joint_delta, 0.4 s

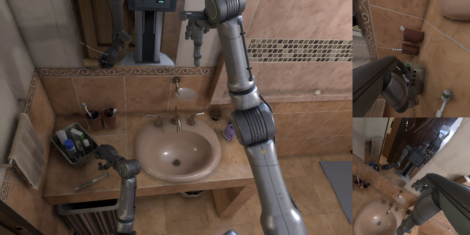R joints 126 12 28 14 -113 21, 710 -15 705, 0 0 -100, 100 0 0, 114, tips 18 -13 147, 25 124 148, 5 125 149, -15 125 145, -33 123 122. L joints 25 0 113 -44 -88 -17, 656 365 78, 5 70 -71, -98 -10 -18, 12, tips 21 -34 128, 21 -78 129, 8 -52 88, -11 -48 79, -25 -46 71. Torso joints 610. Camera 48 201 1214, 59 -18 -79, -14 -98 12

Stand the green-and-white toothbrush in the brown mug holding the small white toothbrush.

R501500497500502499500 L475534513501342588501t500501500i501500500m500500499r500501499l500500500
